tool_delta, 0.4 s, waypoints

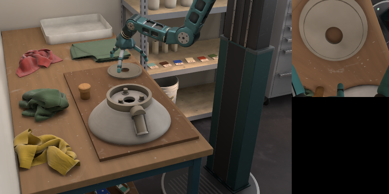R -97 795 1705, 1 100 -1, 71 -1 -71, 148, tips 0 -108 136, 93 54 138, -94 54 138. Base. Camera 1673, 0 50 87, 100 0 0

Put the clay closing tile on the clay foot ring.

R517471523501500503500t500501500i501500499m500500500 B500500500
